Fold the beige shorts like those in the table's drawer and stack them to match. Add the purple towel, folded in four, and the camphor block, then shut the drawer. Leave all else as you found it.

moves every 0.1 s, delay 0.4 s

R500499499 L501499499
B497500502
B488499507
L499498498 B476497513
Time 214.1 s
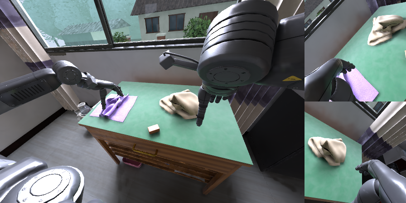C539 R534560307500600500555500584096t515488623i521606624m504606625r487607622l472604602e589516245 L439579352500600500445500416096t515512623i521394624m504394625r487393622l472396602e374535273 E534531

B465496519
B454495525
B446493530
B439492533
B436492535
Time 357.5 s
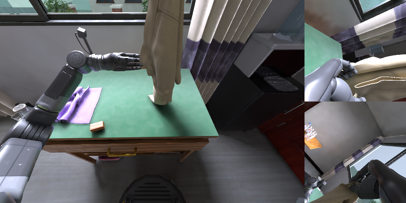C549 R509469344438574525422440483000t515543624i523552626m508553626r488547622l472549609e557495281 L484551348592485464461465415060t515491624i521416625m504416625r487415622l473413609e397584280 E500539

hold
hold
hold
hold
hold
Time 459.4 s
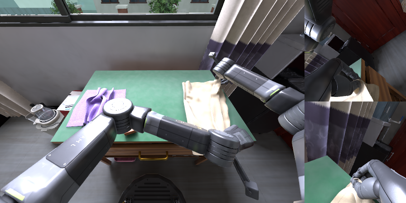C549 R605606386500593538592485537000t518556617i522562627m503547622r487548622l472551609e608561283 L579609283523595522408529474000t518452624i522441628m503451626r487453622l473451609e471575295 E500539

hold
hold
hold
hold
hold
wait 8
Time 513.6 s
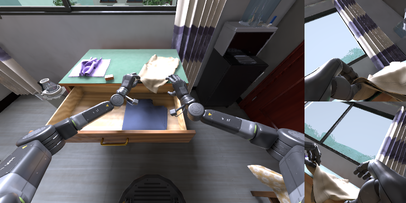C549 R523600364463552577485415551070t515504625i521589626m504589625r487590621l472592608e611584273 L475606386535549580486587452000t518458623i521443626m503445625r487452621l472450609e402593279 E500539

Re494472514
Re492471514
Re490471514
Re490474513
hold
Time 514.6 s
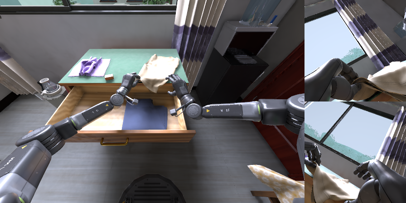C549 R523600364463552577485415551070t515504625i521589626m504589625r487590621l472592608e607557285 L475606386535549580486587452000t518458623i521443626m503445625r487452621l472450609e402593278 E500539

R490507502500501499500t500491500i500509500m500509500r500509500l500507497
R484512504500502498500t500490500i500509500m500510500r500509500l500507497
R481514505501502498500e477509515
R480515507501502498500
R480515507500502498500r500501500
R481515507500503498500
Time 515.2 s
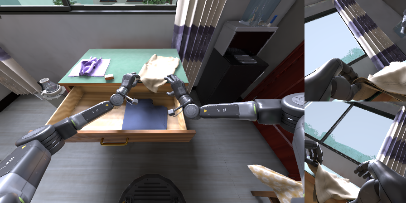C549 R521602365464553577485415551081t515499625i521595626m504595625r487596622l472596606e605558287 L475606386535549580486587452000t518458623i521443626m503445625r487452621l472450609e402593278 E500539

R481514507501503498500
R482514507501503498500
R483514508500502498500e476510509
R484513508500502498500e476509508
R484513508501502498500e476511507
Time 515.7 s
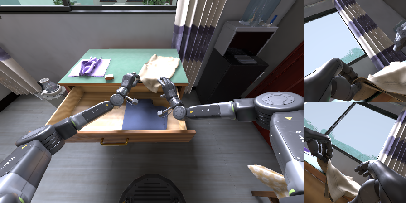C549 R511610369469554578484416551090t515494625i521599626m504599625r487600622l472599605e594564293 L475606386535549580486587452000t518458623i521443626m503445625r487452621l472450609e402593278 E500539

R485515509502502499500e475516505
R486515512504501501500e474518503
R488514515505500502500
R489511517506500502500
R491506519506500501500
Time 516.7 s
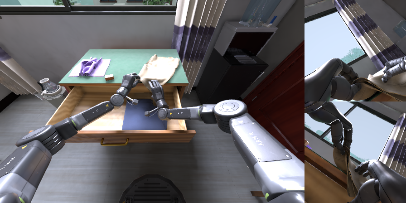C549 R497624382473546585485411543090t515494625i521599626m504599625r487600622l472599605e570579298 L475606386535549580486587452000t518458623i521443626m503445625r487452621l472450609e402593278 E500539

R500498505
hold
hold
hold
Ri500501500
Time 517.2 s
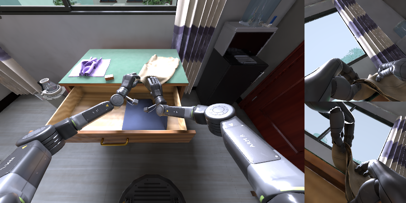C549 R495623390472541587487409539090t515494625i521599626m504599625r487600622l472599605e563583297 L475606386535549580486587452000t518458623i521443626m503445625r487452621l472450609e402593278 E500539

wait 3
R500499501t500497499i499504499m500504500r500504500l500503498
R498500502t500496499i499505499r500505500
R497501501t500495499i500507498m500505500r500505500l499504498
R496501501r500503500
R495500502l499504498
R493498503m500501500
R493497504
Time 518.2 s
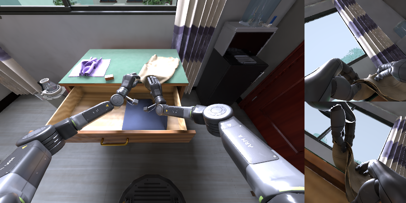C549 R495624391472541587487409539096t515491624i520604625m504603625r487604622l473599605e562584297 L475606386535549580486587452000t518458623i521443626m503445625r487452621l472450609e402593278 E500539

R493497505t500501500i501500500r500499500
R496495503m500499500
R499492501t500501501i500499501m500498500r500498500l500499501
R500489500
R501489500t500503501i500498501m500498500r500498500l500498501
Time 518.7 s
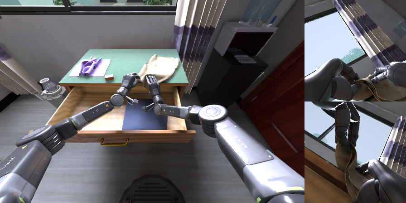C549 R492624393472541587487409539096t515489623i521606624m504605625r487606622l472604603e558585297 L475606386535549580486587452000t518458623i521443626m503445625r487452621l472450609e402593278 E500539

R503490498t500507502i500498501r500494500l500496502
R504491496t500513502i500495501m500498500
R504491495t501521503i500490503m500496501
R504491494t501531501i500485503m500492501
R504491495t502543495i500479502m500488500l500499501
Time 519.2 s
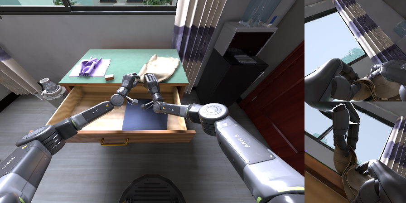C549 R491620394472541587487409539096t515491624i521603625m504603625r487603622l472602604e557583297 L475606386535549580486587452000t518458623i521443626m503445625r487452621l472450609e402593278 E500539

R504491495t502536493i500481501m500489500r500498500l500498501
R504493495t503531486i500475494m500475496r500495500l500495502
R504494495t502517489m500480497r500492500l500494503e505495502
R504494495t500498498i500497496m500491498r500495500l500497501
R505494496t498483506i500501499m500497501r500485500l500490502
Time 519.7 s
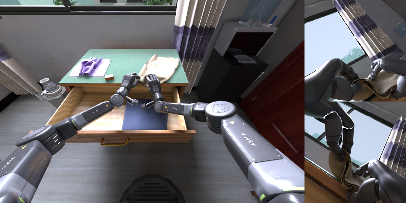C549 R493617392472541587487409539039t516532625i521582629m504592626r487598622l472599605e562581298 L475606386535549580486587452000t518458623i521443626m503445625r487452621l472450609e402593278 E500539

R505494496t497468509i500510501m500505502l499491501
R504494496i500506501m500500501r500485500l499488501
R504494495t499478503i500510501m500506501r500498500l500498499
R504494496t500485500i500511500m500510500r500507500l501505500
Rt500487500i500514500m500513500r500513500l501510499
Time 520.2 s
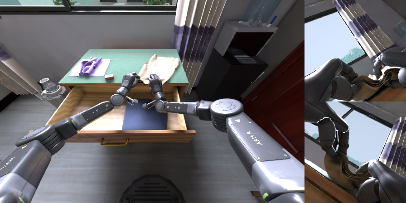C549 R495614390472541587487409539015t517540620i521567624m504573624r487585622l473587609e566578299 L475606386535549580486587452000t518458623i521443626m503445625r487452621l472450609e402593278 E500539

hold
hold
Rl500501500
R501499498
Rl500501500
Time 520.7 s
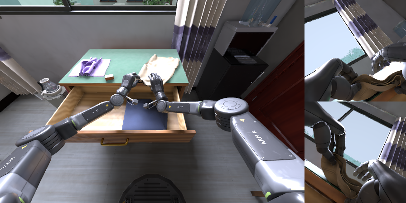C549 R496612389472541587487409539062t515508625i521585625m504585625r487586622l473588609e569577299 L475606386535549580486587452000t518458623i521443626m503445625r487452621l472450609e402593278 E500539

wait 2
R502496498t500502500i500498500m500499500r500495500l500496501
R505493498t500508500i500495500m500498500r500493500l500494501
R506491497499499501500t500503500i500497500m500497500r500497500l500498500
R506491497t500509500i500494500m500497500r500496500l500496500
R505492496498498501500t499500500i500499500r500501500l499500500
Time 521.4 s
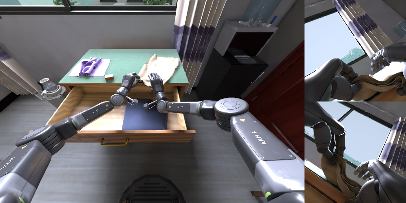C549 R496613388472541587487409539068t515505625i521588625m504588625r487589622l473591609e570577298 L475606386535549580486587452000t518458623i521443626m503445625r487452621l472450609e402593278 E500539

R506492497t500505499i500496500r500496500l500496500
R506492497499498500500t501515498i500491500m500495500r500495500l500495500
R506492498499499500500t500503500i500496500r500496500l500497500
R506492498498498500500m500495500e507491501
R506492497t499496501i501500500m500498500r500498500l500499500e507491500
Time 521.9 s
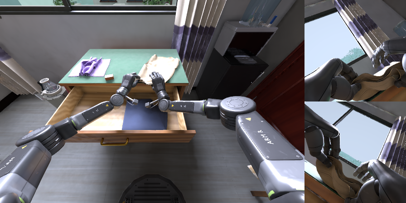C549 R498609387470542586487409540056t515513625i521582625m504585625r487583622l473584609e574574298 L475606386535549580486587452000t518458623i521443626m503445625r487452621l472450609e402593278 E500539

R507492497499499501500i500499500m500501500r500496500l500496500e508492500
R506492497499499501500t500507499i500496500m500499500r500495500l500494500e507494499
R504495498t500501500i500499500m500498500r500499500l500499500
Rt500504499i500498500m500499500r500497500l500497500
R500499499t500498500i500501500m500498500r500502500l500502500
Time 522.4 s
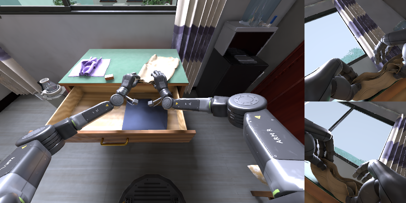C549 R501606386468544584486410542047t515516625i521578625m504579625r488579622l473581609e579570298 L475606386535549580486587452000t518458623i521443626m503445625r487452621l472450609e402593278 E500539

Ri500501500
hold
hold
hold
R500498499499499500500t500502500i500498500m500498500r500497500l500499500
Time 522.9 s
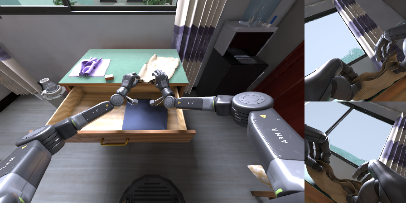C549 R503605386467545583487411543042t515519624i521575625m504578625r488575622l473577610e581569298 L475606386535549580486587452000t518458623i521443626m503445625r487452621l472450609e402593278 E500539

R500497500498498500500t500505500m500499500r500495500l500495500
Rt501519496i500490498m500496499r500495500
R500499500499499500500t500504500i500496500m500496500r500496500l500498500
R499500499499499500500t500502500i500496500r500496500l500496500
Rt499498502i500498501m500497501r500495500
R499499498499499501500i500496501m500496501r500495500l500496500
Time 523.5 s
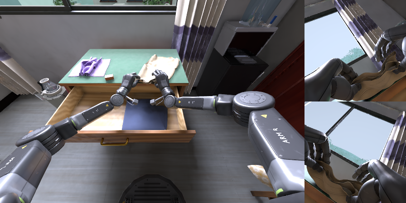C549 R503604386466546582486412544040t515520624i521574625m504576625r488573622l473575610e581568298 L475606386535549580486587452000t518458623i521443626m503445625r487452621l472450609e402593278 E500539

R500500498499499501500t500503500i500496500m500496500r500495500l500495500
R500500499t500505500i500495500m500495500r500496500l500495500
R500500499499499500500t500505500i500494500m500494500r500495500l500495500
R499500498i500495500r500494500l500494500
R500501498499499500500t500505500i500494500m500495500r500494500l500494500
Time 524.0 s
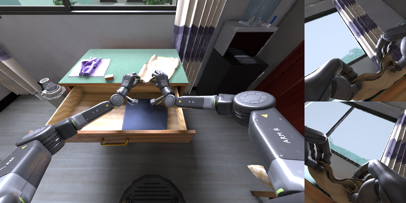C549 R502605386464548580486412546027t515526625i521567626m504570626r488566622l473570610e581568298 L475606386535549580486587452000t518458623i521443626m503445625r487452621l472450609e402593278 E500539

Rt500505500i500494500m500494500r500494500l500494500
Rt500505500i500494500r500494500l500494500
Rt500506500i500494500m500494500r500494500l500494500
Rt500507499i500493499m500494499r500494500l500494500
Rt500507500i500493499m500494500r500494499l500494500
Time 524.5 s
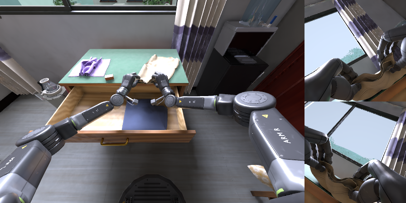C549 R502606386463549579485413547014t515532625i521559626m504562626r487558622l473561610e581568298 L475606386535549580486587452000t518458623i521443626m503445625r487452621l472450609e402593278 E500539

Rt500507499i500492498m500494500r500495499l500494499
Rt500504499m500494500
Ri499496499m500493499
Rt502523493i498489496m500495497l500499500
Rt504540483i497481492m501492494
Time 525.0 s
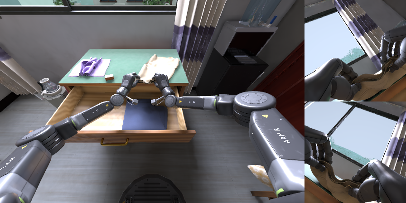C549 R502606386463549579485413547004t515534626i522553627m504554626r487550622l472552610e582568298 L475606386535549580486587452000t518458623i521443626m503445625r487452621l472450609e402593278 E500539

Rt507553470i497473486m501488492
Rm501486492
hold
hold
R499489499496500500500 L497489500496500500500
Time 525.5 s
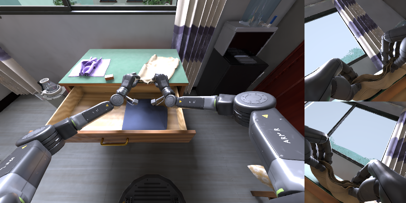C549 R502606386463549579485413547002t515535626i522550626m504552626r487548621l473549609e582568298 L475606386535549580486587452000t518458623i521443626m503445625r487452621l472450609e402593278 E500539

R498478500491500500500 L495478501492500500500
R497466502487500500500e505465503 L492465502487500500500e481449514
R496462502484500500500e502455504 L490461501484500500500e480433516
R495459502483499500500e498448503 L488458502482500500500e484426514
R494458502482499500500 L488460501481500500500e490426509
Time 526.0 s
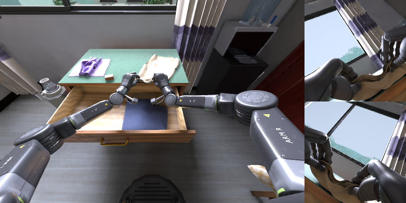C549 R501604386463552577485415550001t515535626i521551626m508552626r487548622l473549609e582567298 L474604386535552578486585449000t518458623i521443626m503445625r487452621l472450609e402592278 E500539

R493458502483500500500 L489458500483500500500e495426505
R493458501485500500500 L488457499485500500500e500429501
R492459500488500500500 L488458499488500500500e503433496
R490457500491501500500 L487457500491500500500
R488459498493501500500e477461491 L487458498492500500500
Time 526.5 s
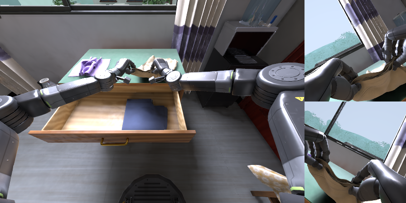C549 R499586387462571560485432571001t515535626i521550626m508552626r487548622l473549609e583545299 L469586387535571561487568428000t518458623i521443626m503445625r487452621l472450609e393562285 E500539

R488461498493500500500e479468491 L487460498493500500500
R491471498495500500500e485479493 L491468497495499500500
R495482498496500500500e489488496 L494481498496499500500e514469494
R498488498e492491497 L498487498497500500500
R498488498498500500500e493492497 L499489499497500500500
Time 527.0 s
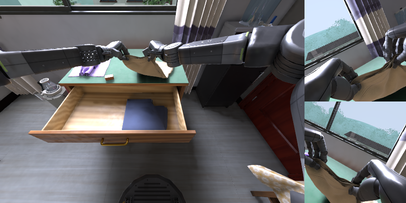C549 R494567387462580546485445582001t515535626i521550626m508552626r487548622l473549609e574520295 L463567386536581547486554417000t518458623i521443626m503445625r487452621l472450609e395530282 E500539

R498488498498500500500e493494498 L498488498
R498487498498500500500e494494498 L497487497498499501500e514481496
R498488497498500500500e494494498 L497489497e510487497
R498486497498500500500e494494497 L498486498498500500500e501497499
R498481498497501500500e494494497 L499480498497500500500e486515501
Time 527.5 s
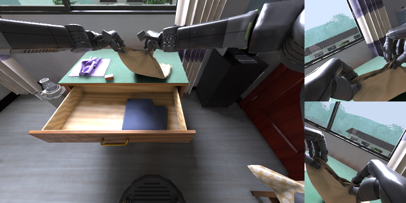C549 R491558386463583542485450585001t515535626i521550626m508552626r487548622l473549609e569512292 L460558386536583542487549414000t518458623i521443626m503446625r487452621l472450609e402512278 E500539

R497475497496501500500e496497498 L498474496495500500500e478524503
R496468496496500500500e500501501 L496469495495500500500
R498464494497499500500 L497464494
R501461495498499500500 L500460495
R502458495499500500500 L502458495
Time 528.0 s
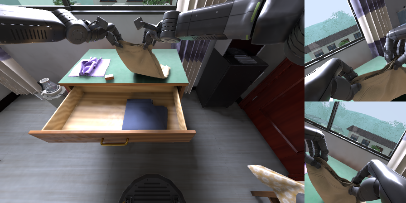C549 R489551386463585538485454587001t515535626i521550626m508552626r487548622l473549609e566509290 L458551385535585539487546412000t518458623i521443626m503446625r487452621l472450609e403508276 E500539

R501458495 L501458495499500500500
R500458495 L500458495
R501460496499500500500 L501460496e511490501
R502464496 L502464497
R503470496 L503470497500500500500
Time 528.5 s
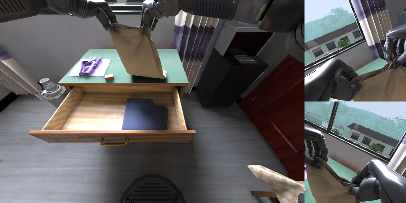C549 R488533384463586534485458589001t515535626i521550626m508552626r487548622l473549609e566507289 L457533384536586536487543410000t518458623i521443626m503446625r487452621l472450609e399510275 E500539

R502478497e491496498 L502477497i498528486
R501485498 L501484498
R501492498 L501492498
R502496499500500500500 L501497498500500500500
hold
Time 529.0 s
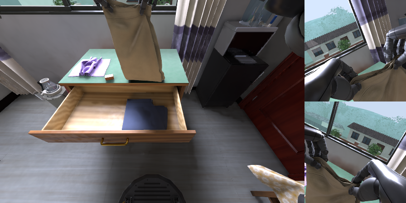C549 R488516383463587533485459590001t515535626i521550626m508552626r487548622l473549609e563504288 L457516382536587535487542410000t518458623i521443626m503446625r487452621l472450609e403506275 E500539

L501499499
hold
hold
L502498498
R502498497 L503498498
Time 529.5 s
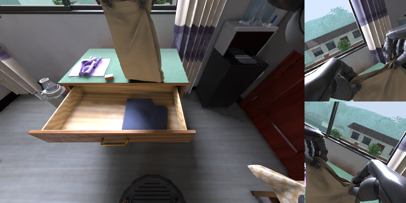C549 R489513382463587533485459590001t515535626i521550626m508552626r487548622l473549609e561503287 L457513382536587535487541410000t518458623i521443626m503446625r487452621l472450609e404505275 E500539

hold
L502498499
hold
hold
hold
hold
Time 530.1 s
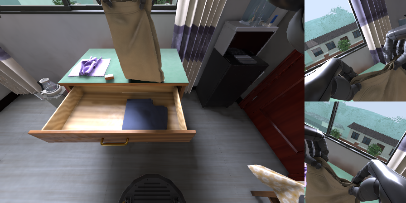C549 R489513382463587533485459590001t515535626i521550626m508552626r487548622l473549609e562503287 L458513382536587535487541410000t518458623i521443626m503446625r487452621l472450609e405505275 E500539

hold
R501494494 L501495493499500500500
R501491489499500500500 L501492488498500500500
R502488484498500500500 L501489483498500500500
R502490481497500499500 L501490481497500501500
R502493481497500499500 L501493481497500501500e497492491
R502497482496500500500 L501497482497500500500e496493491
R502503482496500500500 L501503482497500500500
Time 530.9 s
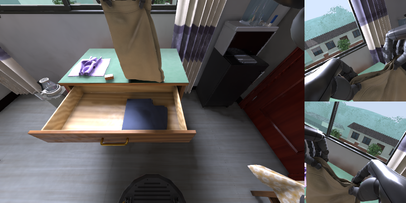C549 R489512380463587533485459590001t515535626i521550626m508552626r487548622l473549609e562502286 L458512380536587533487540409000t518458623i521443626m503446625r487452621l472450609e404504274 E500539

R501508482497500500500 L501509482496500500500
R501513485497500500500 L501513484496500501500
R502515488497500500500 L501515488497500500500
R502516493497500500500e505500499 L501516493497501500500
R501516497497500500500 L501516497
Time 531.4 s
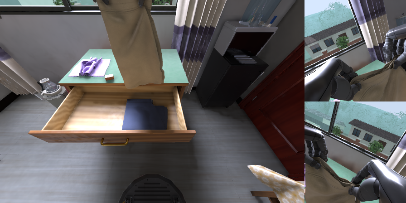C549 R489511372463589528485464592001t515535626i521550626m508552626r487548622l473549609e566499283 L458511372536589529487536407000t518458623i521443626m503447625r487452621l472450609e401502270 E500539

R501516499 L501516499498500500500
R501517499498500500500 L501517499498500500500
R502518498498500500500 L502518499498500500500
R502518499 L501519499e498503501
R501517499499500500500 L501517499499500501500
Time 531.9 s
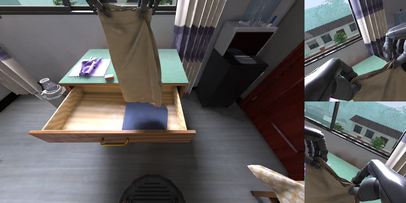C549 R489519368463590524485469594001t515535626i521550626m508552626r487548621l473549609e570498282 L458519367536590524487531406000t518458623i521443626m503447625r487452621l472450609e397503267 E500539

R501515498499500500500 L501514498499500500500
R501511498499500500500 L501511498499500500500
R501508499 L501508499499500500500
R501504499499500500500 L501503499
hold
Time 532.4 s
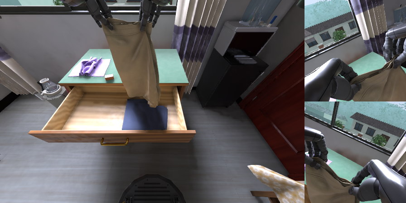C549 R489528368463591521485471595001t515535626i521550626m508552626r487548621l473549609e572501284 L458529367536591522487528405000t518458623i521443626m503447625r487452621l472450609e396505268 E500539

R502498498
hold
hold
hold
hold
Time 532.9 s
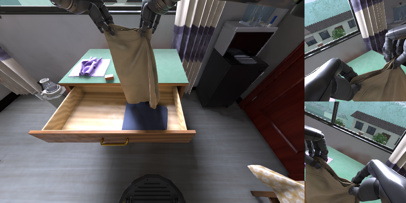C549 R489533368463591520485473595001t515535626i521550626m508552626r487548621l473549609e572502284 L458533367536591521487527405000t518458623i521443626m503447625r487452621l472450609e395506268 E500539

hold
hold
hold
hold
hold
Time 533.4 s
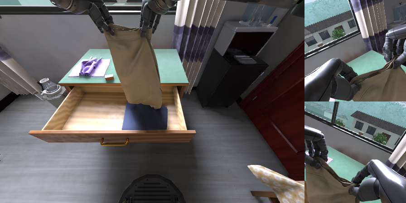C549 R489532368463591520485473595001t515535626i521550626m508552626r487548621l473549609e572502284 L458533367536591521487527405000t518458623i521443626m503447625r487452621l472450609e395506268 E500539

hold
hold
hold
hold
hold
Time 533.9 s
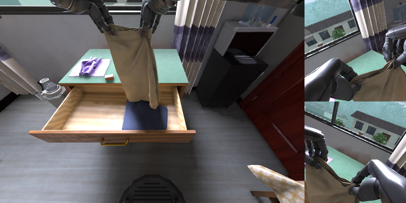C549 R489532368463591520485473595001t515535626i521550626m508552626r487548621l473549609e572502284 L458533367536591521487527405000t518458623i521443626m503447625r487452621l472450609e395506268 E500539

hold
hold
hold
hold
hold
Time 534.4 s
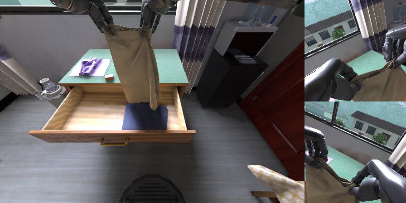C549 R489532368463591520485473595001t515535626i521550626m508552626r487548621l473549609e572502284 L458533367536591521487527405000t518458623i521443626m503447625r487452621l472450609e395506268 E500539

hold
hold
hold
hold
hold
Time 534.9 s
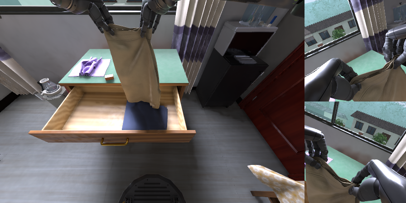C549 R489532368463591520485473595001t515535626i521550626m508552626r487548621l473549609e572502284 L458533367536591521487527405000t518458623i521443626m503447625r487452621l472450609e395506268 E500539

hold
hold
hold
hold
hold
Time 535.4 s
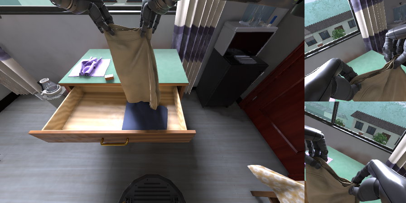C549 R489532368463591520485473595001t515535626i521550626m508552626r487548621l473549609e572502284 L458533367536591521487527405000t518458623i521443626m503447625r487452621l472450609e395506268 E500539

hold
hold
hold
hold
hold
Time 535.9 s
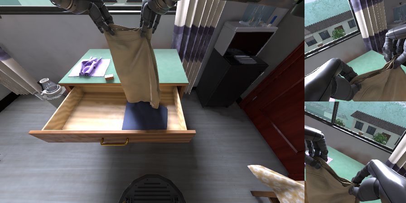C549 R489532368463591520485473595001t515535626i521550626m508552626r487548621l473549609e572502284 L458533367536591521487527405000t518458623i521443626m503447625r487452621l472450609e395506268 E500539

hold
hold
hold
hold
hold
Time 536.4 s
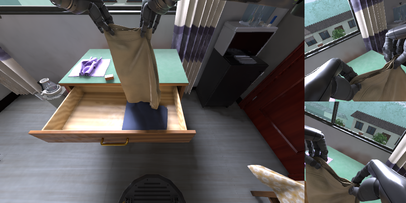C549 R489532368463591520485473595001t515536626i521550626m508552626r487548621l473549609e572502284 L458533367536591521487527405000t518458623i521443626m503447625r487452621l472450609e395506268 E500539

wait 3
R503498501 L503499501
R505499503 L505499503
R507499506 L507499506
R509499507e500503502 L508499507
R509498508 L508499508
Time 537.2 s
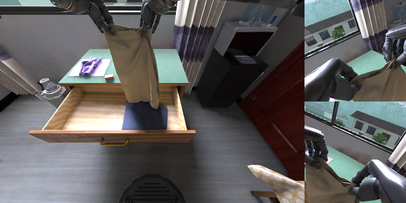C549 R489532368463591520485473595001t515536626i521550626m508552626r487548621l473549609e572502284 L458533367536591521487527405000t518458623i521443626m503447625r487452621l472450609e395506268 E500539

R509498508 L509499508
R509499507 L508499508
R509499508 L509499507
R509499508 L509498507
R509499508 L508498508
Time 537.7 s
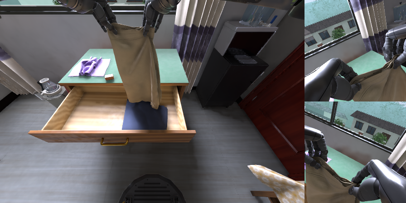C549 R492533371463591520485473595001t515536626i521550626m508552626r487548621l473549609e573503285 L461533371536591521487527405000t518458623i521443626m503447625r487452621l472450609e398506271 E500539

R508499506 L507499507500499500500
R506499505 L506499506
R505498504 L505498504
R504498502 L504498502
L502499500
